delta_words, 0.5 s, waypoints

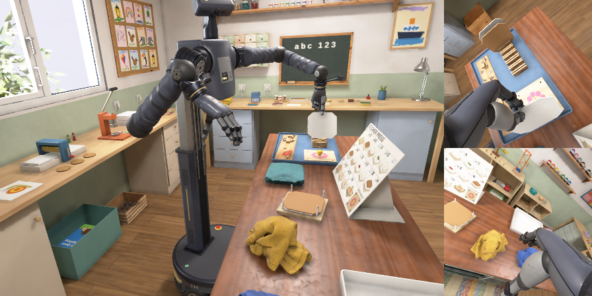R -14 257 806, 0 100 0, 89 0 -45, 96, tips 15 -12 123, 21 106 124, 4 106 125, -13 107 122, -28 104 102. L 541 367 1522, -9 86 -50, -19 -50 -84, 0, tips 15 -40 124, 23 -52 126, 7 -53 125, -10 -43 56, -22 -42 51. Base. Camera 629, -2 34 94, 100 5 0

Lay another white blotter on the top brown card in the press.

R left 2 down 1 near 2 tipaway 0 L near 4 tipaway 0t502483493i498509496m499509495r500500500l501501501 B500500367
